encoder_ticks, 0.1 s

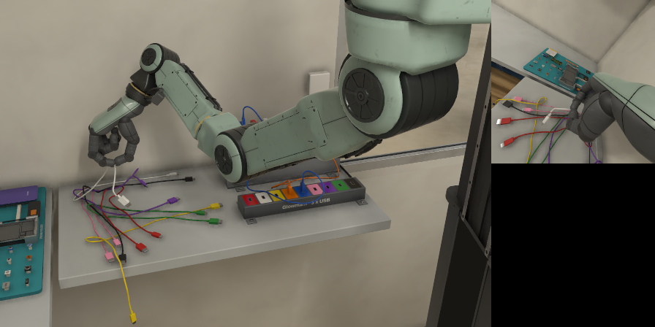R joints 56 50 62 36 -98 -53, 563 -490 992, -2 12 -99, 99 14 0, 0, tips 23 48 129, 26 63 131, 8 54 76, -14 51 67. Torso joints 645. Camera 285 672 1612, -2 -88 -47, -100 2 -1
2689,2614,2755,2460,934,1450,0,23,48,129,26,63,131,8,54,76,-14,51,67,645

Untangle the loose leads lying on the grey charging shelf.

2648,2611,2760,2458,941,1465,0,24,59,122,28,51,123,8,54,76,-14,52,67,645
